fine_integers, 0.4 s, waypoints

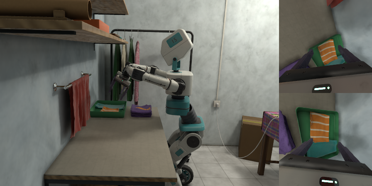R 628 -159 949, 44 15 -88, 90 -6 44, 110. L 574 52 940, 46 -6 -89, 88 -7 46, 110. Base. Camera 65 1847 1349, 16 -97 -20, -99 -17 3
62775,-15932,94874,20526,19974,6428,11041,57371,5243,93996,20140,18561,4305,11017,0,0,0

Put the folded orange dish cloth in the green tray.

57485,-16745,98185,21470,19331,6353,11041,49391,8373,96820,21004,17956,4212,11017,-1,3,-2
